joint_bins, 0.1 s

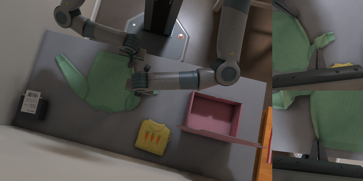R joints 40 27 -79 118 44 -97 83, 395 -70 15, 0 0 -100, 0 -100 0, 3. L joints 62 16 -84 91 -117 89 -106, 571 13 78, 0 0 -100, -1 100 0, 3. Torso joints 841. Base. Camera 774 52 1245, -18 -5 -98, -26 96 0

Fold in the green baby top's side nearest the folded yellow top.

126 132 130 130 129 136 125 10 129 124 129 127 128 130 130 0 128 128 128 128
